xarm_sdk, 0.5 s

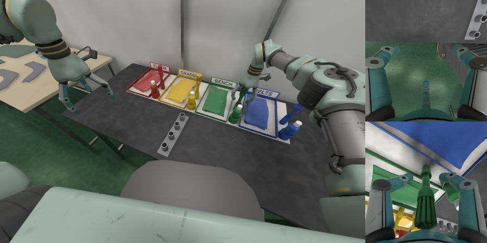R 668 -240 928, 0 0 -100, -96 27 0, 62, tips 0 -39 146, 34 19 146, -34 19 146. L 389 382 1090, 1 0 -100, 26 -96 0, 117, tips 0 67 147, 58 -33 147, -58 -33 147. Base. Head 8 52. Camera 101 12 1385, 61 9 -79, 14 -99 0
right.set_servo_cartesian([667.7, -240.4, 928.2, -179.9, 0.1, -105.7])
right.set_gripper_position(369)
right.move_thumb(0.0, -38.7, 146.4)
right.move_index(33.6, 19.4, 146.5)
right.move_middle(-33.8, 19.5, 146.4)
left.set_servo_cartesian([388.8, 381.9, 1090.2, 180.0, -0.3, 15.2])
left.set_gripper_position(702)
left.move_thumb(0.0, 66.9, 147.0)
left.move_index(57.6, -33.4, 146.9)
left.move_middle(-57.5, -33.3, 147.0)
base.move(0.0, 0.0, 0.0)
head.move(8.1, 52.0)

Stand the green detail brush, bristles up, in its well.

right.set_servo_cartesian([667.5, -240.3, 993.0, -179.9, 0.1, -105.7])
right.set_gripper_position(370)
right.move_thumb(0.0, -38.6, 146.0)
right.move_index(33.9, 19.3, 146.2)
right.move_middle(-34.3, 19.5, 146.3)
left.set_servo_cartesian([388.7, 381.9, 1090.3, 180.0, -0.3, 15.2])
left.set_gripper_position(704)
left.move_thumb(0.0, 66.7, 146.9)
left.move_index(57.9, -33.6, 146.8)
left.move_middle(-57.8, -33.6, 146.9)
